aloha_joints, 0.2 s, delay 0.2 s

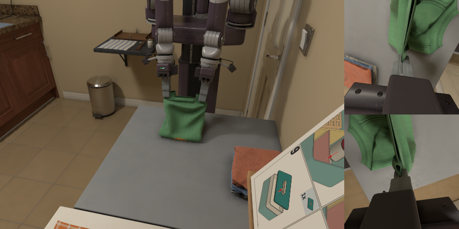R joints -19 33 31 110 0 -11 -71, 413 -71 954, 27 9 -96, 96 -2 27, 3. L joints -18 35 27 112 1 -11 -74, 415 74 953, 27 -9 -96, -96 0 -27, 4. Torso joints 841. Base. Camera 1273 135 1424, -82 -18 -54, -21 98 1
[-0.317, 0.617, 0.479, 1.957, 0.019, -0.200, -1.283, 0.04, -0.323, 0.578, 0.542, 1.921, 0.003, -0.190, -1.243, 0.03, 0.841, 0.000, 0.000, 0.000]

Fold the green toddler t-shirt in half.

[-0.329, 0.623, 0.591, 2.011, -0.002, -0.476, -1.249, 0.01, -0.337, 0.584, 0.654, 1.976, 0.001, -0.465, -1.226, 0.00, 0.841, 0.000, 0.000, 0.000]
